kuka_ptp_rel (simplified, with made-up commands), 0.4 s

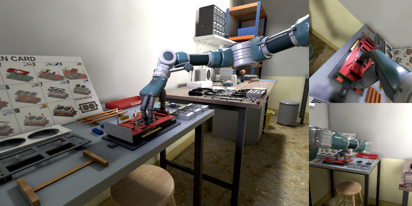R joints 73 27 -80 80 104 -64 -53, 545 41 37, -1 1 -100, -14 99 1, 77, tips 15 1 124, 24 93 125, 6 92 125, -10 42 56, -22 42 51. Torso joints 593. Base. Camera 150 474 213, 66 -72 -22, -74 -67 -3

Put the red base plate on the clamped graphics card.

GRIP(79.3)
SET_thumb({thumb_x -1.2, thumb_y -24.9, thumb_z 0.2})
SET_index({index_x 0.9, index_y 13.5, index_z -0.7})
SET_middle({middle_x -0.7, middle_y 11.2, middle_z 0.8})
SET_ring({ring_x 0.5, ring_y -0.3, ring_z -0.7})
